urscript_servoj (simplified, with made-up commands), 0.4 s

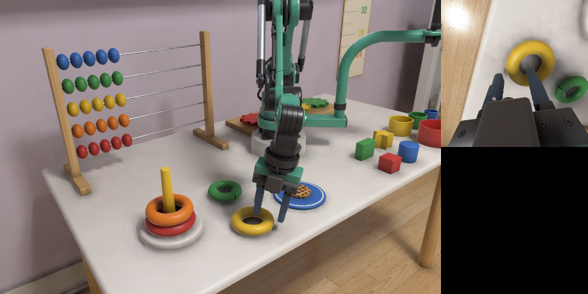R joints -3 38 138 -9 92 13, 352 -7 538, -3 -16 -99, -17 -97 16, 34. Camera 887 11 898, -90 -17 -40, -17 98 -4
servoj([-0.0603, 0.6609, 2.4009, -0.1564, 1.6108, 0.2317])
rq_move(140)

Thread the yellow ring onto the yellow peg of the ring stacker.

servoj([-0.0519, 0.7322, 2.4749, -0.1566, 1.6092, 0.2228])
